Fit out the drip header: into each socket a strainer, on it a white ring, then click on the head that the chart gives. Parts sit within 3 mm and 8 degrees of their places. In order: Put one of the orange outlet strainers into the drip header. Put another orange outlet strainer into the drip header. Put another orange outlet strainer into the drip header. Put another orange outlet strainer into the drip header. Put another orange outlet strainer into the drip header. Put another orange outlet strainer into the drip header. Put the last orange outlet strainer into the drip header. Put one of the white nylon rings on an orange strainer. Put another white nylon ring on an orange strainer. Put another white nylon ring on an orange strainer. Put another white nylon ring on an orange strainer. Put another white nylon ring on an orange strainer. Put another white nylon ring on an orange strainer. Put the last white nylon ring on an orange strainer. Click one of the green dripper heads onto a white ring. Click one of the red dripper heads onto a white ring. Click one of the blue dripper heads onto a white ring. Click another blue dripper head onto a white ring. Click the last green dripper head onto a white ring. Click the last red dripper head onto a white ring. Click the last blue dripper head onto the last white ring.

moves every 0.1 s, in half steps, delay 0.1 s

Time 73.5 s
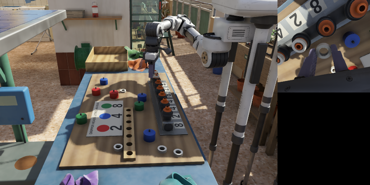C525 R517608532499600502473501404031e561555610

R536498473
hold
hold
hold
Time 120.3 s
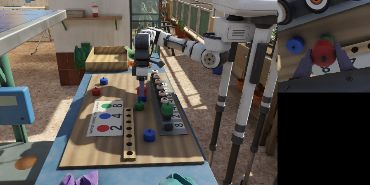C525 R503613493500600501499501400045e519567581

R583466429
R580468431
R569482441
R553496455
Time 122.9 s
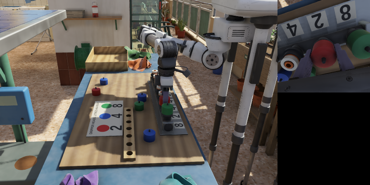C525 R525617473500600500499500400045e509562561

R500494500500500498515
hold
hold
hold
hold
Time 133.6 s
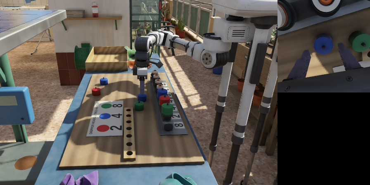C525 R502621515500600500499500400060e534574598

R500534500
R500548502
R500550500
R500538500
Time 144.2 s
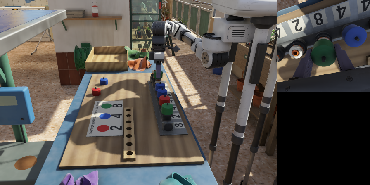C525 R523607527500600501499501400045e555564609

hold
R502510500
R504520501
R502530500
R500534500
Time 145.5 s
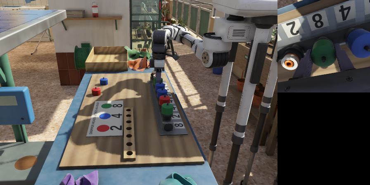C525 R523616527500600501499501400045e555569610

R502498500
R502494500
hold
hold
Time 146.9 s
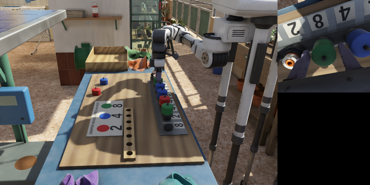C525 R523615527501600501499501400060e555568610

R423488505
R400500506
R388508506
R388512506
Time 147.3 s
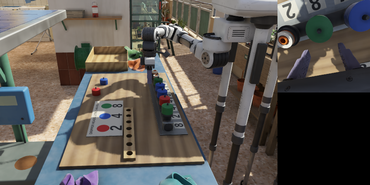C525 R509613529501600501499501400060e549568607

R388512508
R388510508
R386510508
R386512506
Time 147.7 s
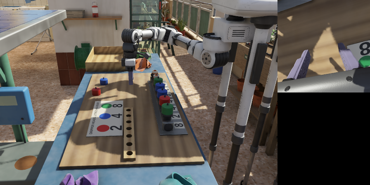C525 R486615530502600500499500400060e538570601

R388512508502500502500
R388512508
R388514508
R390516507
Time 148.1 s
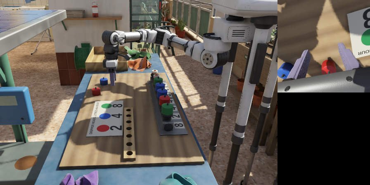C525 R463617532501600501499501400060e527571592

R406520505
R429522504
R459516502
hold
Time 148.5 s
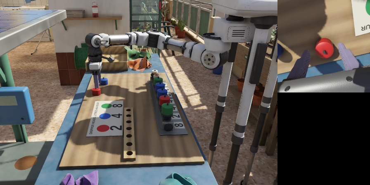C525 R443621534502600500499500400060e518573581

hold
hold
R500514500
R498530500
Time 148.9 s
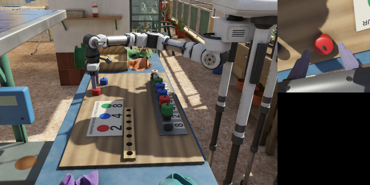C525 R442622534501600500499500400060e517573580

R500544500
R500548500
R500536500
R500520500
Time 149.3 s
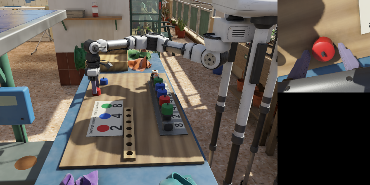C525 R441629534501600500499500400060e517577580

R500508500
hold
hold
R500500500500500500481
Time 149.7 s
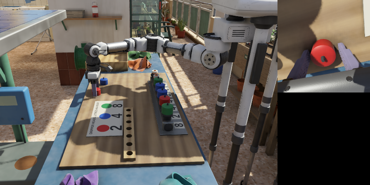C525 R441632534501600500499500400060e517578580

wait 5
R500500500500500500495
hold
hold
R518480504500500500490
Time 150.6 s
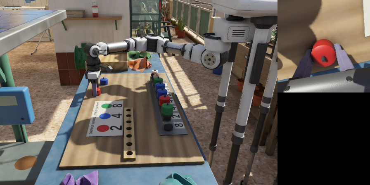C525 R441632534501600500499500400045e517578580

R539462508
R571454512
R597460514
R609462517
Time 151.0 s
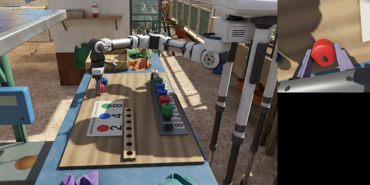C525 R449626535500600501499501400045e522575586

R611464518
R611466516
R613466516
R613466518
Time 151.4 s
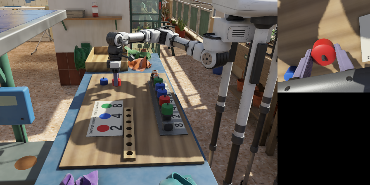C525 R472619538500600501499501400045e536571599

R613466518
R611466518
R611466518498500500500
R611468518e597464532
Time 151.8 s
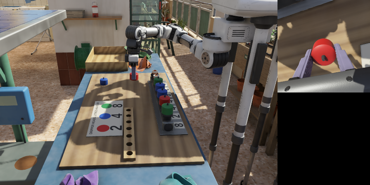C525 R495612541500600501499501400045e552568609

R611470518e601460526
R597480516e586480520
R575492511e565502515
R542500506
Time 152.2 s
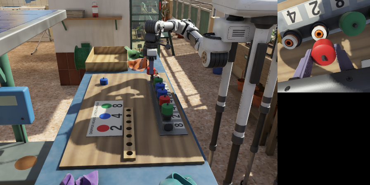C525 R517607545499600501499501400045e571562615

R516500502
R502500500
hold
hold
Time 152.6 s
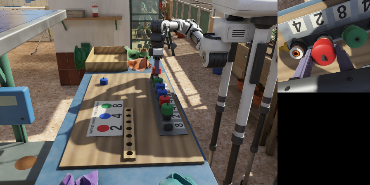C525 R522607545500600501499501400045e576563616

R500506498
R500514498
R500524498
R500530500
R500532500
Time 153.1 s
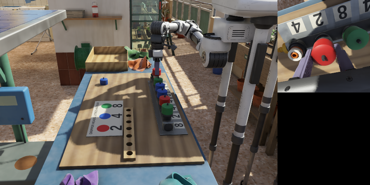C525 R522609545500600501499501400045e576564616

R500532500
R500530500
R500530500
R500526498
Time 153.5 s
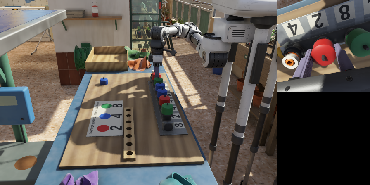C525 R522615545500600501499501400045e575567616

hold
hold
R502510500
R500496500
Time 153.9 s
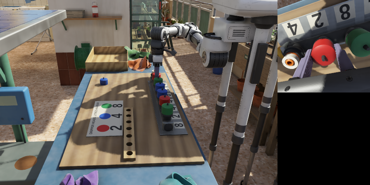C525 R522615545499600501499501400045e575567617

R500494500
hold
hold
R500494498500500500515
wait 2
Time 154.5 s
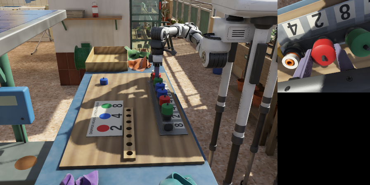C525 R522615545500600501499501400045e576567616

hold
hold
hold
hold
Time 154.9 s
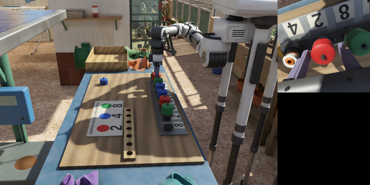C525 R522615545500600501499501400060e575567616

hold
R500474502
R493450503
R466444511
R435458519
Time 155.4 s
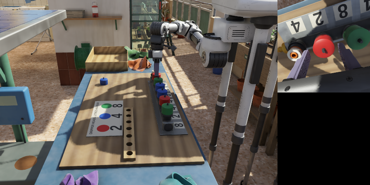C525 R521608546500600501499501400060e575565616

R411484528e457488488
R403508531500502500500
R399520532
R399522530
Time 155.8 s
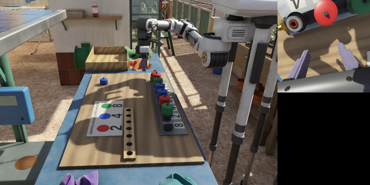C525 R506605551500600500498500400060e567562614

R399522530502502500500
R399522532
R397524532
R397524532500502502500
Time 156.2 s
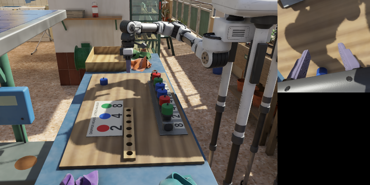C525 R482609558501600501497501400060e555565610

R397522530
R399522530502502502500
R399524530
R403528531502502502500
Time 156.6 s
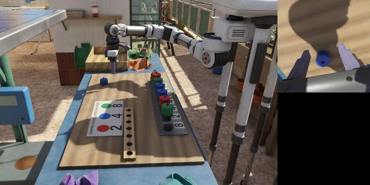C525 R461613564501600500496500400060e543567604

R426538524
R451542515
R477530507
R492512503
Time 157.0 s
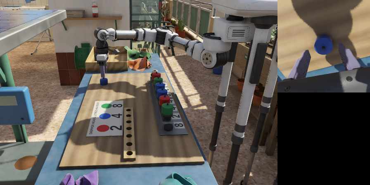C525 R448621569500600500495500400060e533571597

hold
hold
R500518500
R500534500
R500548500
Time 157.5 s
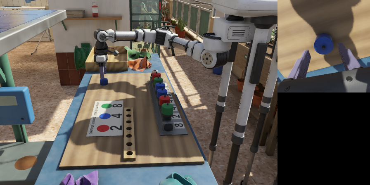C525 R447622569500600501495501400060e532572597

R500548500
R500536500
R500520500
hold
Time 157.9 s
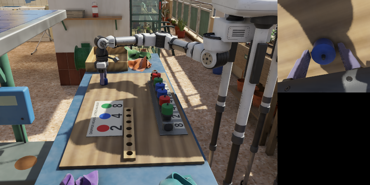C525 R447631569500600501495501400060e532577597

hold
R500500500500500500482
hold
hold
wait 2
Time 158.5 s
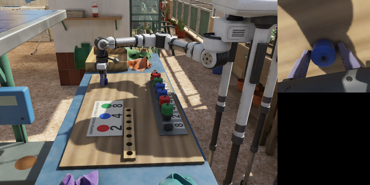C525 R447632569500600501495501400060e532577597

hold
hold
hold
R514480498500500500490
R533462499500500500490
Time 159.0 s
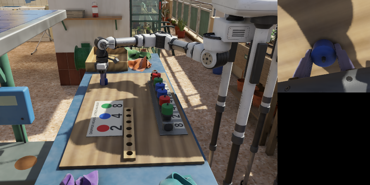C525 R447632569500600501495501400045e532577597

R563454497500500500490
R588460494
R600464494
R604466492
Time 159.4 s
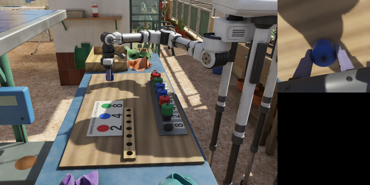C525 R459624568499600501495501400045e541573603

R604464492
R606464493
R604466492
R604466492
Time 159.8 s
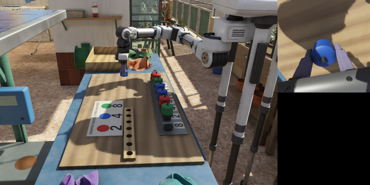C525 R480617566499600501495501400045e557569611

R604466494498500498500
R606466495
R606466493
R602468492
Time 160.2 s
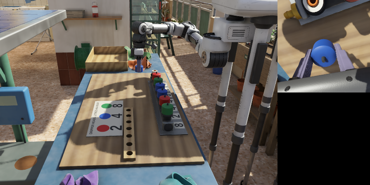C525 R502611565499600501495501400045e574566616

R586480494
R565494495
R537502497
R514502500
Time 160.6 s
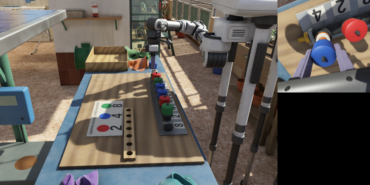C525 R520606563500600501495501400045e589566618

hold
hold
R500508498
R500518498
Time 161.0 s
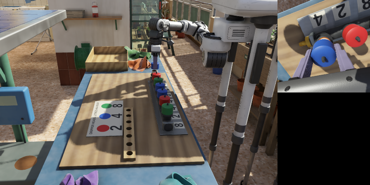C525 R522607563500600501495501400045e590566618

R500528498
R500534500
R500534500
R500530500
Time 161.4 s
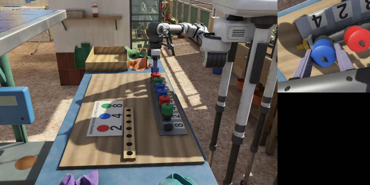C525 R522613563501600501495501400045e590569618

R502530500
R500530500
R500526500
hold
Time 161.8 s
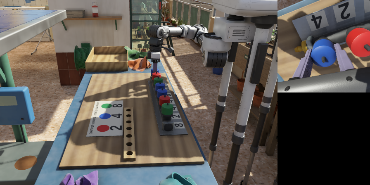C525 R522616563500600501495501400045e590571618

hold
R500510500
R500498500
R500494500
hold
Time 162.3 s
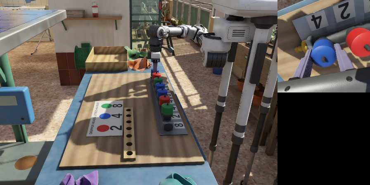C525 R522616563500600501495501400045e591571618

hold
R500494500498500500515
hold
hold
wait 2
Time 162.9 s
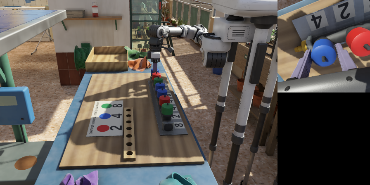C525 R522616563500600501495501400057e591571618

hold
hold
hold
R500470500
R500438500500500500540e497458492
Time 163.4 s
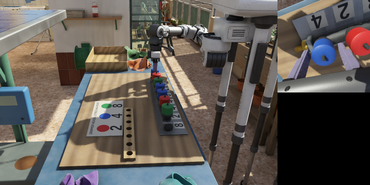C525 R522615563500600500495500400060e591571618

R502408500e512418484
R500396500e511414479
R500402500e503434480
R500422500
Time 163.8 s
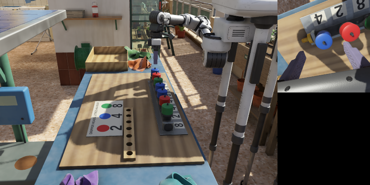C525 R522596563500600500495500400088e592558616

R500456502
hold
R500500500
hold
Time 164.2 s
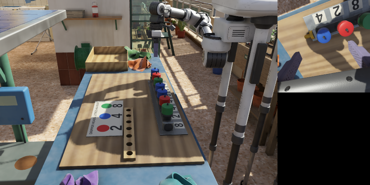C525 R522588563500600500495500400100e592553614

hold
hold
hold
hold
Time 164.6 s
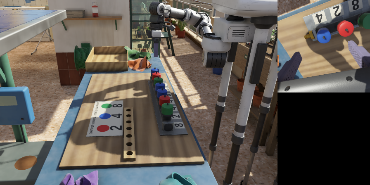C525 R522588563500600500495500400100e592553614

hold
hold
hold
hold
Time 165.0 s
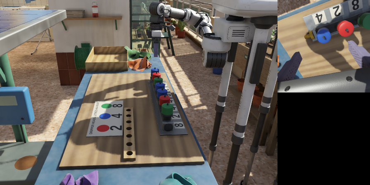C525 R522588563500600500495500400100e592553614

done
